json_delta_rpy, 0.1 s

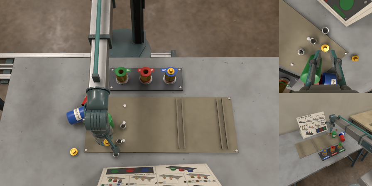R 859 7 59, 1 0 -100, 64 -76 0, 30. Base. Camera 1167 167 1167, -42 -2 -91, 0 100 -2

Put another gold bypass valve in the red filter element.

{"arm": {"position": {"x": -0.1, "y": 0.4, "z": -6.6}}}
